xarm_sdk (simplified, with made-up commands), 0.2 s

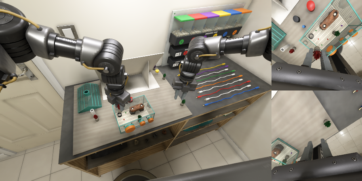R 491 -321 942, -13 5 -99, -28 -96 -1, 27. L 447 18 989, -1 1 -100, -73 -68 0, 24. Base. Head -9 49. Camera 128 -14 1464, 65 -10 -75, -15 -99 0
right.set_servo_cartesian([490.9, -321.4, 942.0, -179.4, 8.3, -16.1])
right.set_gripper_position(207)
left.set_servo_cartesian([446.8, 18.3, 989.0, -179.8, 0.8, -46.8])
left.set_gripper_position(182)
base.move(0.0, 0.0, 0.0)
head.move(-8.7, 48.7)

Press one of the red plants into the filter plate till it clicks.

right.set_servo_cartesian([502.7, -367.4, 923.2, -180.1, 9.7, -18.9])
left.set_servo_cartesian([450.5, 8.1, 978.0, -179.7, 0.1, -46.2])
left.set_gripper_position(8)
